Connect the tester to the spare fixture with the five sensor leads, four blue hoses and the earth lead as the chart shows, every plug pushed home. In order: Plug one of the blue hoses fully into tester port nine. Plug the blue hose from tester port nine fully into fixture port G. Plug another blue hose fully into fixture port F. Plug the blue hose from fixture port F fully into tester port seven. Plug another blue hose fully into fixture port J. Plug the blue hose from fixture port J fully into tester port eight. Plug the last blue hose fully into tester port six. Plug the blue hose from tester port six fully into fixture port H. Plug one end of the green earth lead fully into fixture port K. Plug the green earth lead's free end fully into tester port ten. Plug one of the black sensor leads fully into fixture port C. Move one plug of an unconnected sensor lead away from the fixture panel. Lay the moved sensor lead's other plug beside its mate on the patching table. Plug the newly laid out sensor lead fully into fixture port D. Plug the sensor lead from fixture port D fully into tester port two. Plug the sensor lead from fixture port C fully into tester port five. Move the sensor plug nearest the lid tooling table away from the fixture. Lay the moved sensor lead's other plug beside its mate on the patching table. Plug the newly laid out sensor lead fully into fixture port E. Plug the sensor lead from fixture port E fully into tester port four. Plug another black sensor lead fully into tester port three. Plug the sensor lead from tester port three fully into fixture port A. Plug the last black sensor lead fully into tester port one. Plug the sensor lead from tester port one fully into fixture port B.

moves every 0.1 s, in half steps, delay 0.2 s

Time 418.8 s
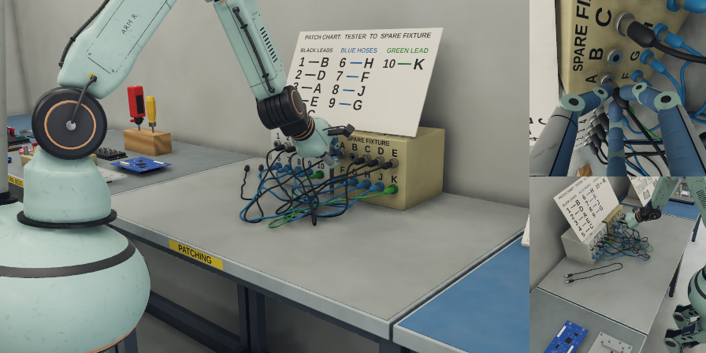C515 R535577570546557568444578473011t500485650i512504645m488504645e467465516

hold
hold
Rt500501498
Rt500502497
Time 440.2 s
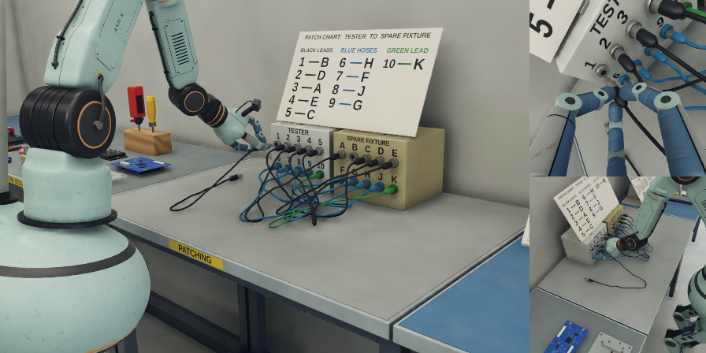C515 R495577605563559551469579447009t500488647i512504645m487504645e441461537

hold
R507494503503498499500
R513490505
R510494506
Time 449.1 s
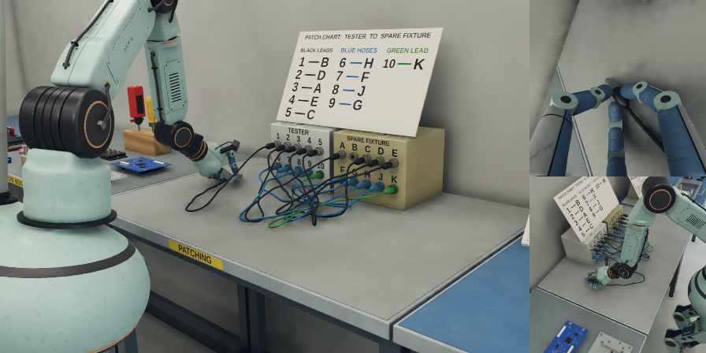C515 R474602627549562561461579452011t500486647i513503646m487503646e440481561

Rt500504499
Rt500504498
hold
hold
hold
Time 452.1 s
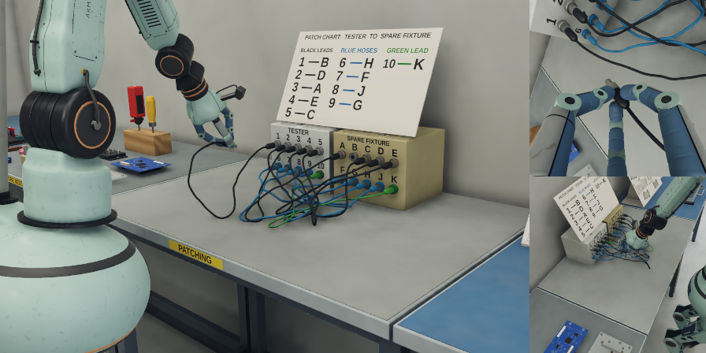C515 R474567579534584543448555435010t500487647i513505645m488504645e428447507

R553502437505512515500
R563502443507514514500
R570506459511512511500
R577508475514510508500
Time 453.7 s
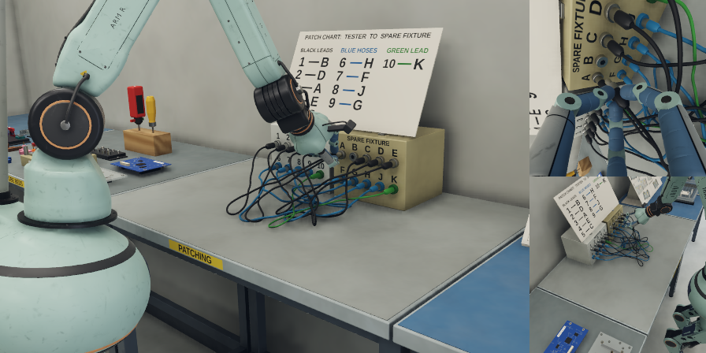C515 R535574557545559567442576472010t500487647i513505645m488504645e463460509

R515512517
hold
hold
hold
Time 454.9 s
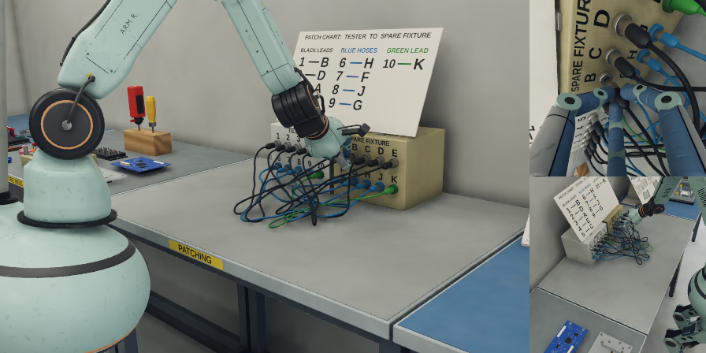C515 R541577563544559567443576470010t500487647i513505645m488504645e469465512

R503502503
R505500504
R505500504
hold
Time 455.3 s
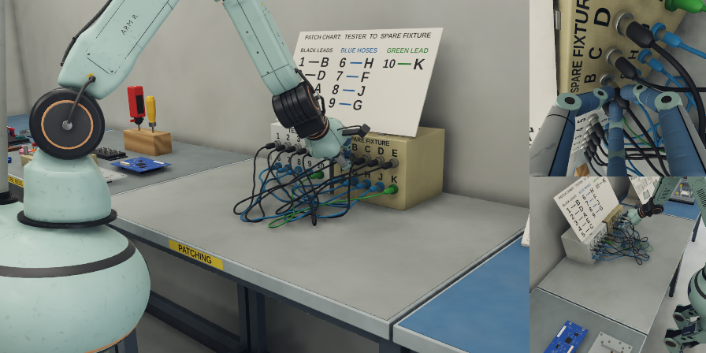C515 R542577564544559567443576470010t500487647i512505645m488504645e469465513

hold
R506500507
R511498511
hold
hold
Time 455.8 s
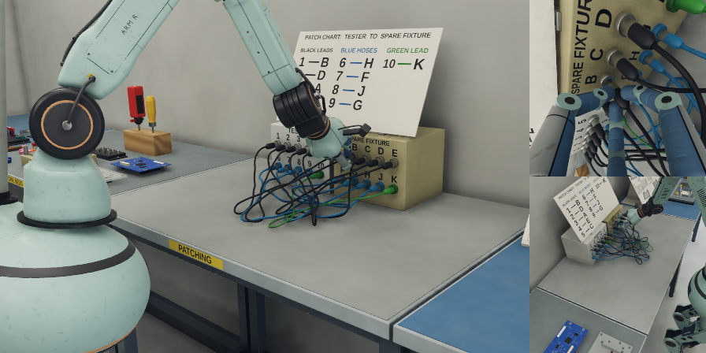C515 R542577564544559567443576470010t500487647i512506645m488505645e470465513

hold
R501500503t500493500i506504502m494506502
R500500500i507505502m493507502
R497502497i508505502m493507502
R494504493m496503501
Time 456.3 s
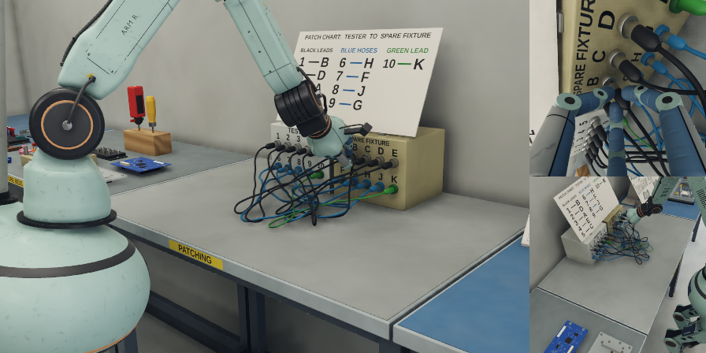C515 R543577565544559567443576470012t500486647i513507645m487506645e469465513

R490502487502502501500t500499500i505502501
R488502487
R491502490
Ri501500500m501500500
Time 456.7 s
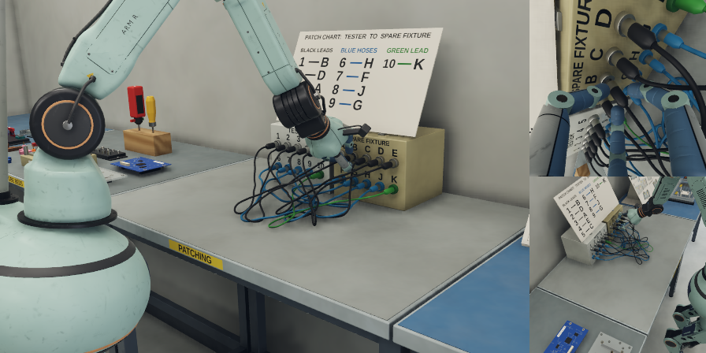C515 R541577563545559567442576471026t500480647i519511647m481511647e469465513

hold
Ri499500500m502499500
Rt500506500i491495500m508495500
Ri482489491m519489490
Ri481489490m519489489
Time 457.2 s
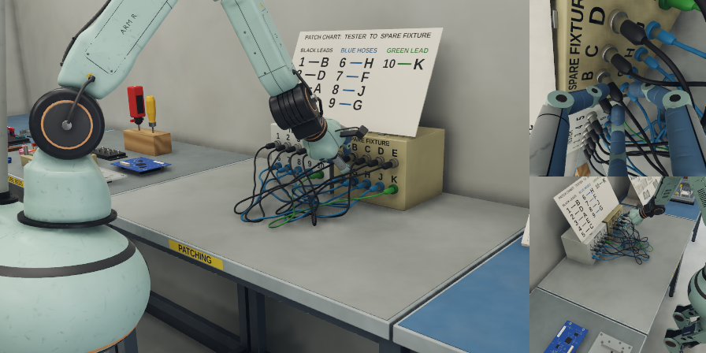C515 R540577562545559567442577471027t500480647i520512647m482511647e469465512

Ri482489488m518489488
Rt500502499i482492487m518491486
Rt500504498i481493487
Rt500506498m518494487
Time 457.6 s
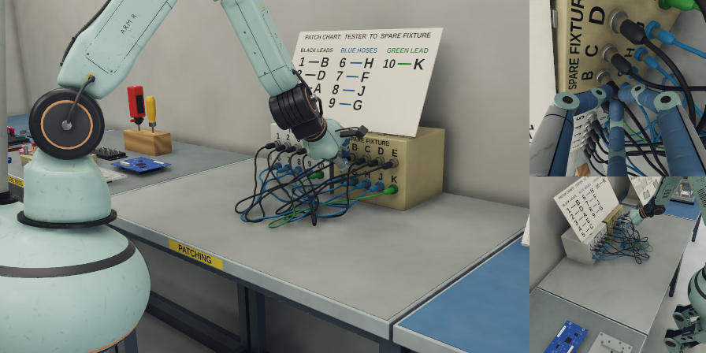C515 R540577562545559567442577471007t500485647i510503643m492503643e469465512

Rt500508497i482495488
Rt500510496
Rt500512495
hold
R502500501
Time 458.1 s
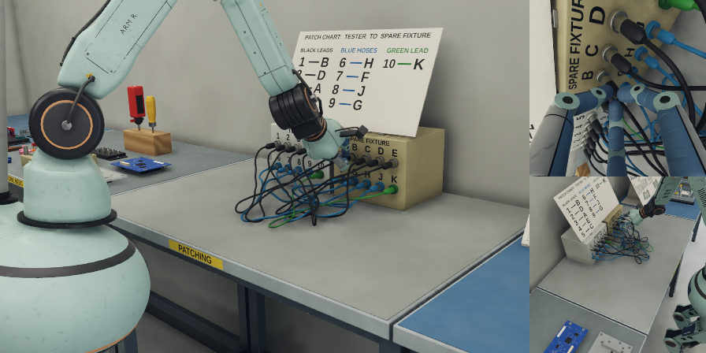C515 R540577562545559567442577471006t500485647i509503643m492502642e469465512

hold
R502500501
R506500507
R511500511
R512500513
R516502515
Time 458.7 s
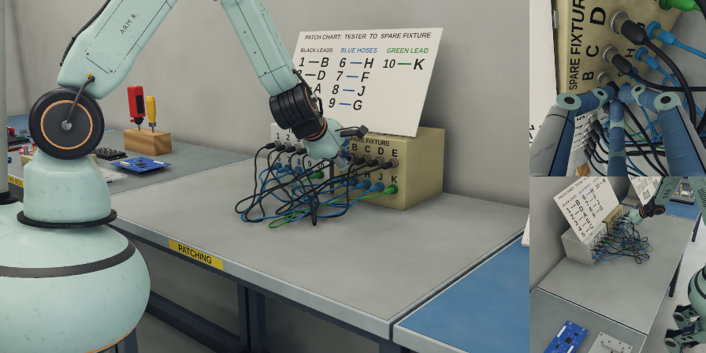C515 R540577562545559567442576471005t500487647i509504643m492504643e469465512

R516502515
R514500514
Rt500495502
Rt500491502
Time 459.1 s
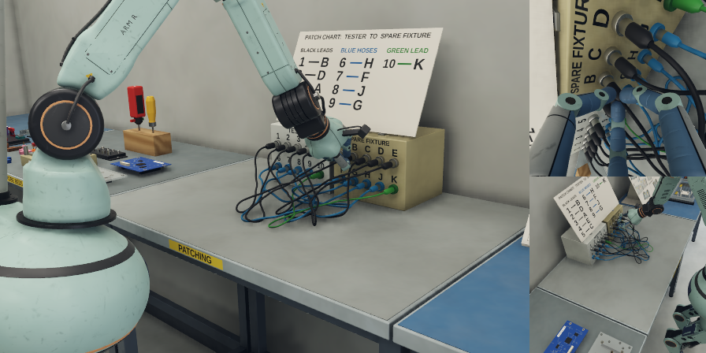C515 R542577563544559567442576471005t500489646i509506643m491506643e470465513

Rt500488503
hold
Rt500497499i503502502m498501501
R508502507i512506505m487507505
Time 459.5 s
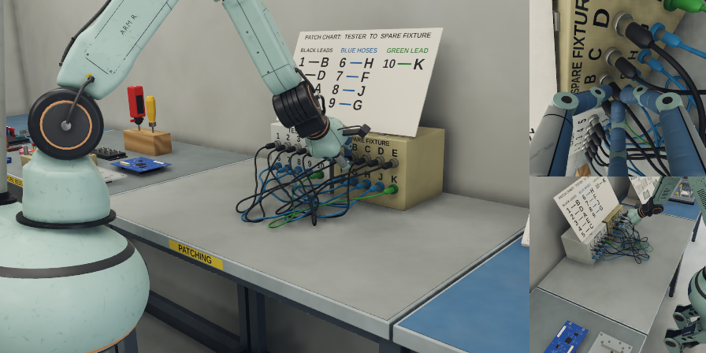C515 R542577564544560567442576471010t500482648i510506643m491506642e469465513

R504504501i513506505m485507505
R495506496i512505504m486506505
R490502492i508503503m494503502
R490496487
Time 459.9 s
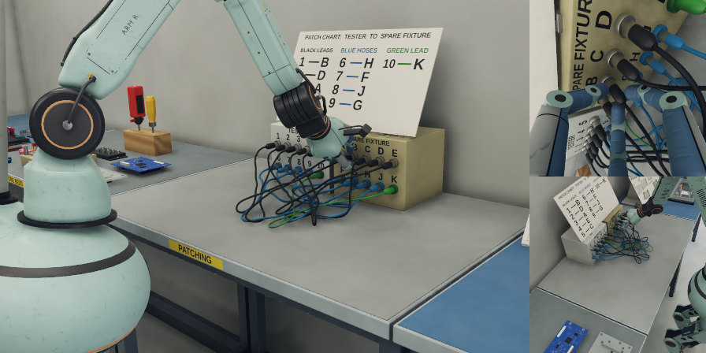C515 R542577564545559567442576471024t500479647i517510646m483510646e470466513

R490490483i503501501
R480474468i501500500m501500500
R471456448i499499499m503499499
R474440419503502499500i497498498m504498499
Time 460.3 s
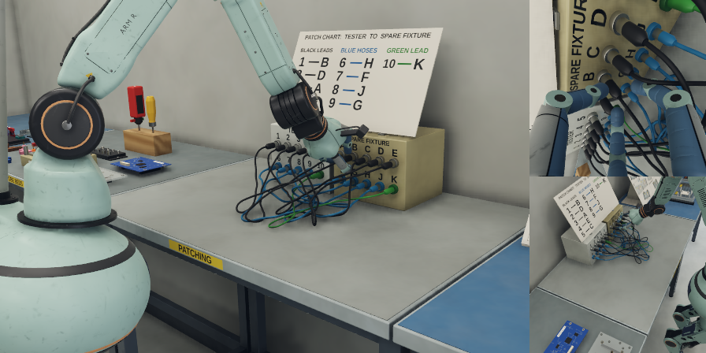C515 R540577561545559567442577472033t500479647i524513649m478512648e469464512

R483430396503502497500i495498498
R494430384503500497500
R504434375503498499500
R514446372502496501500
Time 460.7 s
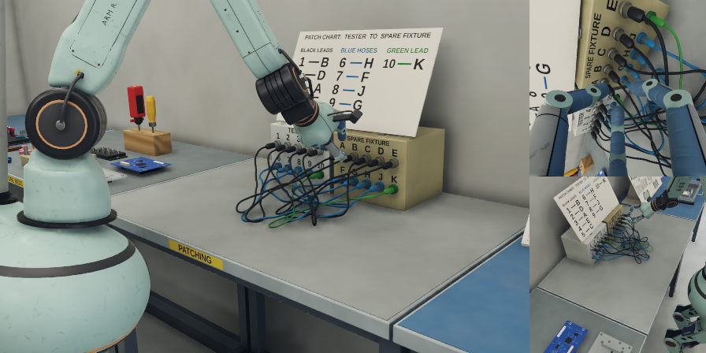C515 R535564545546557568443578473029t500479647i522512647m481511647e458456503

R519460376499496504500
R522470386496498505500
R518478406495500502500
R511482429496502500500
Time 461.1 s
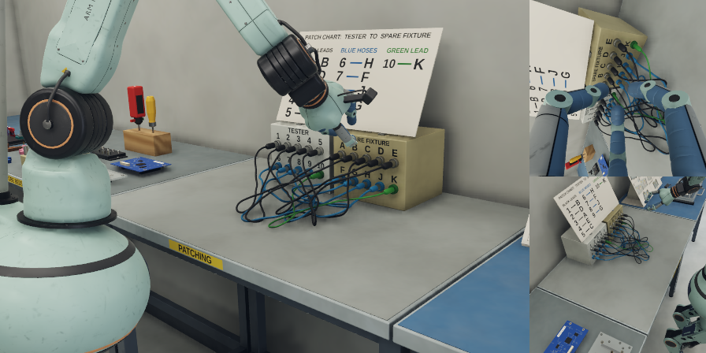C515 R537552518545556569444578473027t500479647i519511647m481511647e453453493

R504484452
R501492475
R501498492
hold
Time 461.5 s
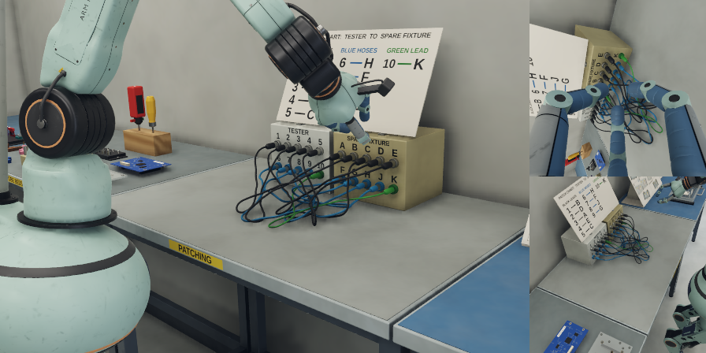C515 R540548502545558568443577472027t500479647i519511647m481511647e453453488

hold
hold
hold
hold
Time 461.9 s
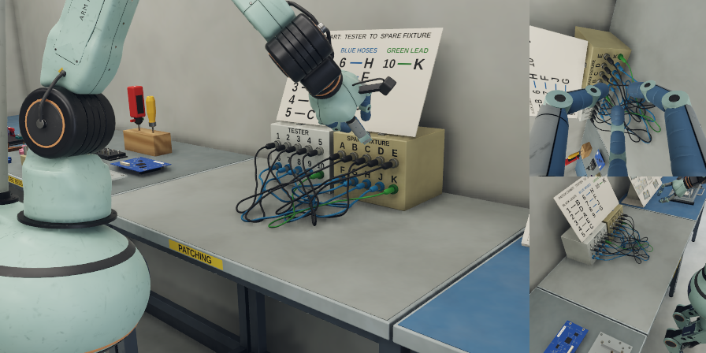C515 R540547500545558568443577472027t500479647i519511647m481511647e454453488

hold
hold
hold
hold
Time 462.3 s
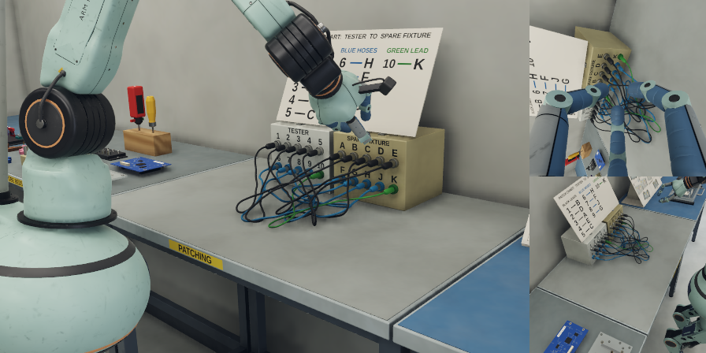C515 R540547500545558568443577472027t500479647i519511647m481511647e453453488

done
